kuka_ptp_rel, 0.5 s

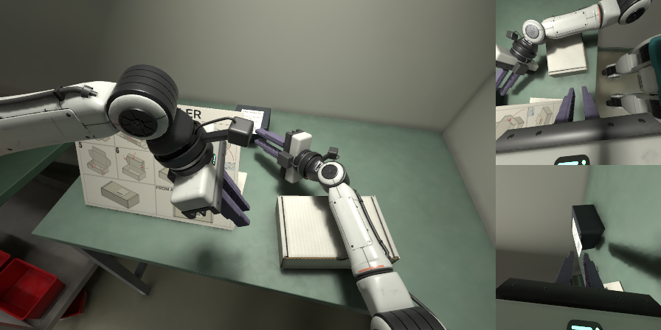R joints 21 -2 -10 73 62 -34 42, 666 -16 94, 75 62 -24, -33 5 -94, 23. L joints 78 37 -80 122 85 -76 -4, 359 22 191, 1 -37 -93, -100 -3 0, 19. Torso joints 397. Base. Head 2 50. Camera 147 3 581, 64 2 -77, 3 -100 0

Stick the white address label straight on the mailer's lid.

R: PTP_REL {A1 0.50, A2 -0.25, A3 -0.08, A4 -1.87, A5 1.60, A6 0.75, A7 -2.06}
